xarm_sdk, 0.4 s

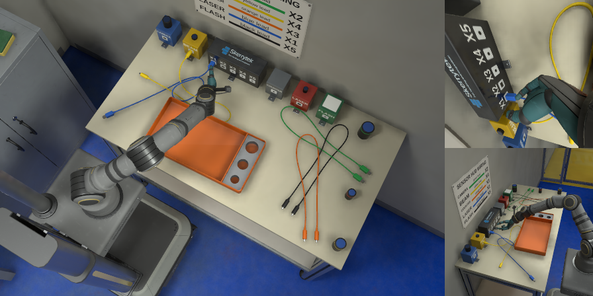R 652 -101 86, 87 49 -1, 0 -1 -100, 15, tips 12 20 104, 13 59 105, 6 36 62. Base. Camera -44 -604 1619, 28 20 -94, 50 -87 -3
arm.set_servo_cartesian([651.7, -100.7, 86.2, -90.3, -0.2, -60.6])
arm.set_gripper_position(159)
arm.move_thumb(12.1, 19.8, 104.5)
arm.move_index(12.8, 59.0, 105.0)
arm.move_middle(5.7, 36.1, 61.7)
base.move(0.0, 0.0, 0.0)

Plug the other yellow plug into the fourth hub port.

arm.set_servo_cartesian([647.0, -102.3, 96.9, -90.3, -0.2, -60.4])
arm.set_gripper_position(158)
arm.move_thumb(12.3, 19.9, 104.5)
arm.move_index(12.7, 58.7, 105.0)
arm.move_middle(5.6, 36.1, 61.9)
base.move(0.2, 0.0, 0.0)
